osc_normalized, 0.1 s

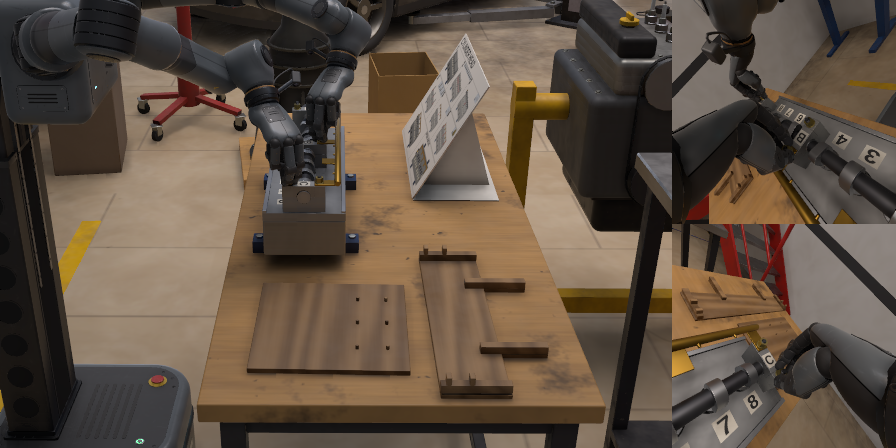R 521 -267 183, 4 -6 -100, 46 -88 7, 5, tips 15 35 123, 24 57 124, 6 57 124, -14 43 56. L 578 -59 188, -1 -7 -100, 39 92 -7, 5, tips 17 -36 123, 24 -57 125, 6 -58 125, -14 -42 56. Base. Camera 618 -1826 865, 0 89 -45, 100 1 0

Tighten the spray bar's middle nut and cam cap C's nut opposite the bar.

[0.004, 0.001, 0.000, 0.004, -0.005, -0.207, 1.00, 0.000, 0.000, 0.000, 0.000, 0.000, 0.000, 0.000, 0.000, 0.000, 0.000, 0.000, 0.000, 0.001, -0.005, 0.001, 0.000, 0.012, -0.209, 1.00, 0.000, 0.000, 0.000, 0.000, 0.000, 0.000, 0.000, 0.000, 0.000, 0.000, 0.000, 0.000, 0.000, 0.000, 0.000]
